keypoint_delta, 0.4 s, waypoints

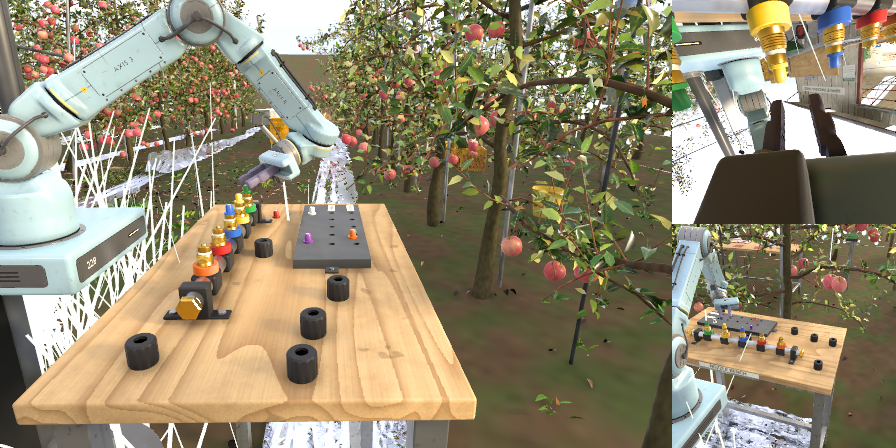R -185 174 857, -74 40 -54, 59 0 -81, 25. Camera 1155, 0 30 95, 100 0 0

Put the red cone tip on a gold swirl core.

R478455571573608555572608555
